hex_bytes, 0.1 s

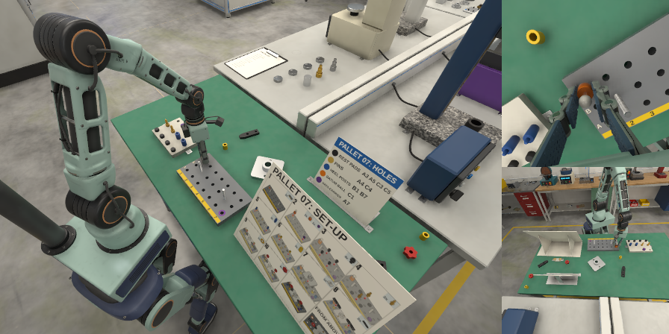R -197 747 678, 0 100 0, 37 0 -93, 24. Base. Camera 1655, -1 77 64, 100 2 0

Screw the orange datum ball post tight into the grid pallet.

800800800800800A99FFF800800800
